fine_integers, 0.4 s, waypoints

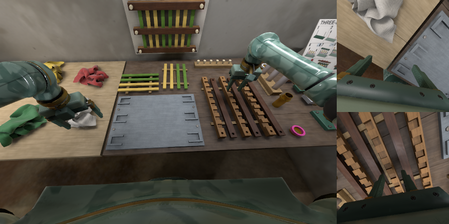R 557 -355 98, 0 -1 -100, 15 99 -1, 45. L 376 323 128, 0 0 -100, 39 -92 0, 110. Base. Camera 152 -2 519, 54 -2 -84, -3 -100 0
55741,-35481,9788,-2288,-31290,100,4523,37609,32327,12795,-30764,-6272,-36,11000,0,0,0

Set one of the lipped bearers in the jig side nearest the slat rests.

56595,-36575,8419,113,-31436,74,4523,37606,32335,12782,-30766,-6273,-31,11000,8,11,2
